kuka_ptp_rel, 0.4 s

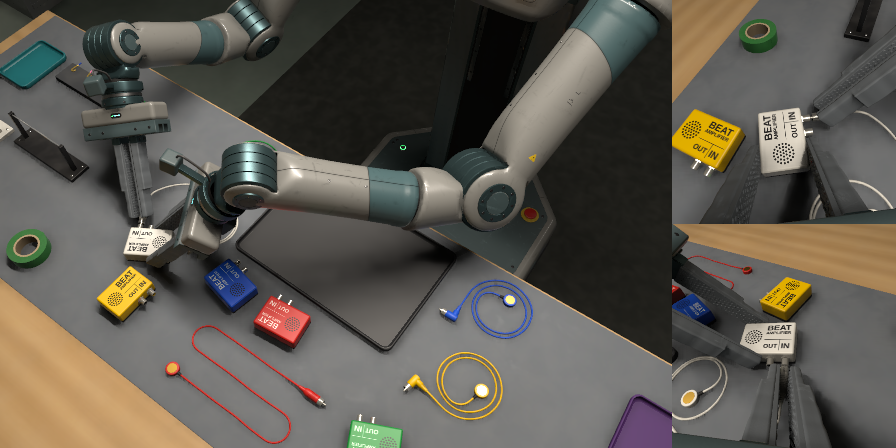R joints 22 22 4 102 54 -85 165, 689 -277 26, 55 53 -65, 49 -83 -26, 10. L joints 49 -6 -46 73 -141 71 -9, 715 -207 22, 32 -56 -77, -86 -51 1, 49. Torso joints 673. Camera 954 306 863, -43 -31 -85, -58 82 -1

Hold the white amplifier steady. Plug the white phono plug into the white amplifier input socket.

R: PTP_REL {A1 0.08, A2 -0.33, A3 -0.03, A4 -0.04, A5 -0.47, A6 0.38, A7 0.30}
R: GRIP(0.0)
L: PTP_REL {A1 -0.10, A2 -0.03, A3 -0.09, A4 0.22, A5 -0.12, A6 0.07, A7 0.21}
L: GRIP(39.1)
